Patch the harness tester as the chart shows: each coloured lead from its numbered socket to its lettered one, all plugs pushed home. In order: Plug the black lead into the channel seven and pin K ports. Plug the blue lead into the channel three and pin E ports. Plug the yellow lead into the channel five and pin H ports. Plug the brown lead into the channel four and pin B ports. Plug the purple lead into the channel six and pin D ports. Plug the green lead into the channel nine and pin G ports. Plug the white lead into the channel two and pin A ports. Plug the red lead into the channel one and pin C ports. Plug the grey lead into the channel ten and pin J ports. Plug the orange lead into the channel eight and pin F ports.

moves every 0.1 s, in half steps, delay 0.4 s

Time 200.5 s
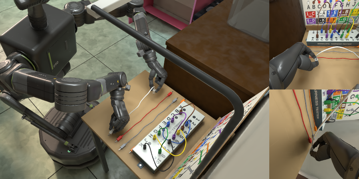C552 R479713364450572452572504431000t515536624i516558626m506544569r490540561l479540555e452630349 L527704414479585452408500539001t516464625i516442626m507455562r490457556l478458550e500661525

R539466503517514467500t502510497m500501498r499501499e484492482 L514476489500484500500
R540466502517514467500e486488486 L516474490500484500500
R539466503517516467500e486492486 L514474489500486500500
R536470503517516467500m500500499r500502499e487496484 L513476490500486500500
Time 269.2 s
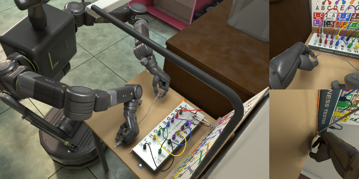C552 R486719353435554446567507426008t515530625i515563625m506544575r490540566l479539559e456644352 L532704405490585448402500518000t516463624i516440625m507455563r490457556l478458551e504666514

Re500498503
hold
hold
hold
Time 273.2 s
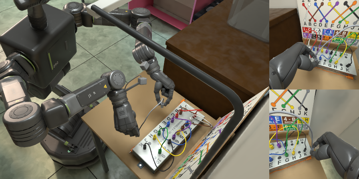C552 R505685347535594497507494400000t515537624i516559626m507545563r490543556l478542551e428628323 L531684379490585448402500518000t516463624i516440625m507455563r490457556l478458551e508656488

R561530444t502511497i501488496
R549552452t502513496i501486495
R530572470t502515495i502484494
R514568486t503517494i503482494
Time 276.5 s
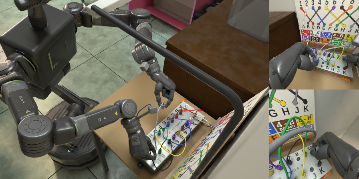C552 R521704332552585498496500400000t515537625i516559626m507545562r490543556l478542551e430643321 L531681376491586449402500518000t515462624i516440626m507455563r490457556l478458551e508655483

R500500500t503522490i495477489m500500501
R500508500t505526489i499471486
R497514500t506526488
R496518502t506527488i504471486
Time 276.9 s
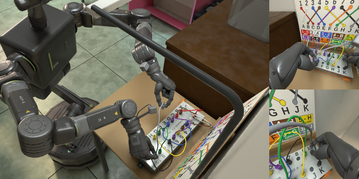C552 R521704332552585499496501400000t514540624i524558627m507545562r490543556l478542551e430643321 L531681376491586449402500518000t515462624i515440626m507455563r490457556l478458551e508655483

R494522501
R497524500
R498524499
R500522503
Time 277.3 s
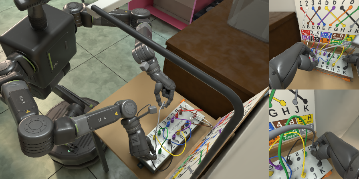C552 R521704332553585498496500400000t512539624i517558626m507545563r490543556l478542551e430643322 L531681376491585449402500518000t516462624i515440626m507455563r490457556l478458551e508654483

R499524504
R498524506
R495524506
R495520503
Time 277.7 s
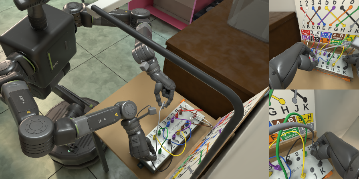C552 R521705331553585498496500400000t513539624i516558626m507545563r490543556l478542551e430644321 L531681376491585449402500518000t516462624i515440626m507455563r490457556l478458551e508655483

R495514503
R495506503e505496504
R496502502e505494504
hold
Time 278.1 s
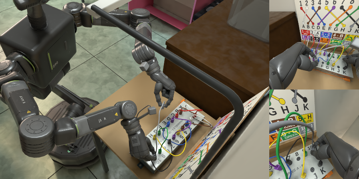C552 R521706331554584498496500400000t513539624i516559626m507545563r490543556l478542551e431644322 L531681376491585449402500518000t516462624i515440626m507455563r490457556l478458551e508655483

hold
Lt501493498i502510497
hold
hold
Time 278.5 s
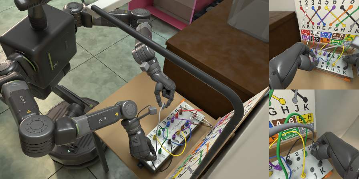C552 R521705331553585498496500400000t513539624i516559626m507545563r490543556l478542551e431643322 L531681376491586449402500518000t516462624i515440626m507455563r490457556l478458551e508655483

R495506503t506528487i506470485
R492510504
R490514502
R490516502
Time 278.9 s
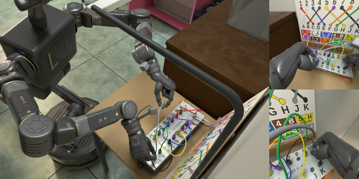C552 R521705331553585498496500400000t513539624i516559626m507545563r490543556l478542551e430643322 L531681376491585449402500518000t515463624i516440626m507455563r490457556l478458551e508655483

R493518505
R498520509
R501522506
R503522503
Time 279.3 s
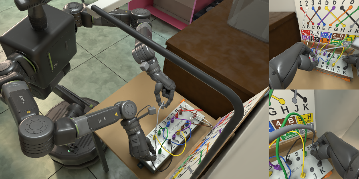C552 R521705331553585498496500400000t513539624i516559626m507545563r490543556l478542551e430643321 L531681376491585449402500518000t515463624i516440626m507455563r490457556l478458551e508654483

R500522500
R495524496
R493524499
R493524502
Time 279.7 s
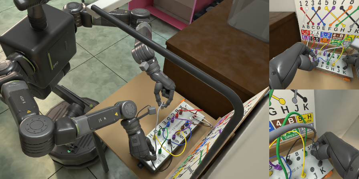C552 R521706331554584498496500400000t513539624i516559626m507545563r490543556l478542551e431644322 L531681376491585449402500518000t515463624i516440626m507455563r490457556l478458551e508655483

R495520503
R496514505
R496508505
R496504505
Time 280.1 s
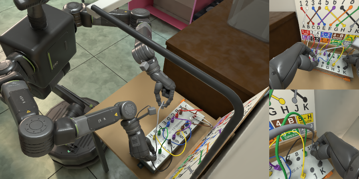C552 R521706331554584498496500400000t514538624i516558626m507545563r490543556l478542551e430644322 L531681376491585449402500518000t515463624i516440626m507455563r490457556l478458551e508655483

R495502503
hold
hold
Rt505527488i505472487r500500501l500500501
